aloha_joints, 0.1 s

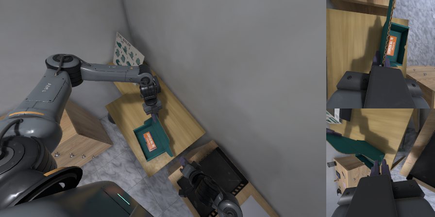R joints -11 37 -34 129 -46 -47 95, 270 -48 214, 26 53 -80, 15 -85 -51, 10. L joints 62 49 -91 94 -67 11 16, 373 200 202, -31 -40 -86, -88 46 10, 6. Torso joints 632. Base. Head 35 68. Camera 207 32 940, 31 21 -93, 57 -82 0
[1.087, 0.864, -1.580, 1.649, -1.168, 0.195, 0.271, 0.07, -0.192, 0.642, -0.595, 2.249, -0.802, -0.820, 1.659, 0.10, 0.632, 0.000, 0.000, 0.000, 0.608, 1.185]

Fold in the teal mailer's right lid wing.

[1.085, 0.866, -1.580, 1.653, -1.165, 0.190, 0.272, 0.00, -0.142, 0.533, -0.579, 2.134, -0.966, -0.882, 2.019, 0.07, 0.632, 0.000, 0.000, 0.000, 0.606, 1.185]
